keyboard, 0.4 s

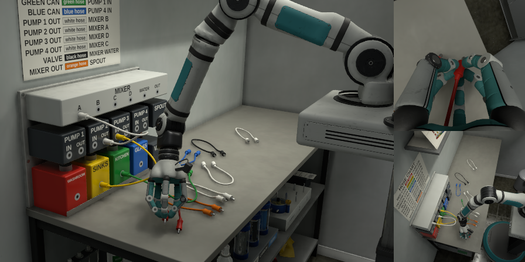R -67 587 1142, -1 85 -53, -95 16 28, 11, tips 0 -15 144, 18 -5 145, 6 12 143, -7 11 143, -12 -6 143. Base. Camera 641, 1 29 96, 100 -3 0

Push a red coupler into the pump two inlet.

> r41 i7 e7 j2 x11 thumb 0 5 -3 index -6 2 -6 middle -4 -5 -5 ring 5 -5 -6 little 6 3 -5
